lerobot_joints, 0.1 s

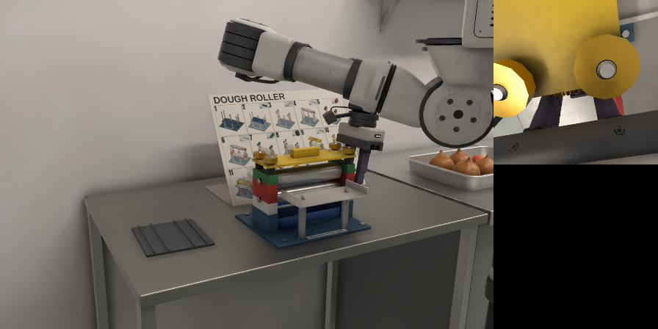R joints -6 105 94 132 -98 -85 5, 439 -282 93, 9 11 -99, 76 -64 0, 34. Torso joints 688. Base. Camera 249 806 400, 38 -89 -25, -92 -39 0
{"j1.pos": -6.2, "j2.pos": 105.2, "j3.pos": 94.0, "j4.pos": 132.4, "j5.pos": -98.0, "j6.pos": -85.1, "j7.pos": 5.4, "grip.pos": 31, "t1.pos": 687.9, "forward.pos": 0.0, "left.pos": 0.0, "turn_left.pos": 0.0}

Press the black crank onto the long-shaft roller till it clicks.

{"j1.pos": -0.8, "j2.pos": 107.4, "j3.pos": 92.8, "j4.pos": 128.8, "j5.pos": -101.2, "j6.pos": -88.8, "j7.pos": 3.7, "grip.pos": 31, "t1.pos": 687.9, "forward.pos": 0.1, "left.pos": 0.1, "turn_left.pos": 0.0}
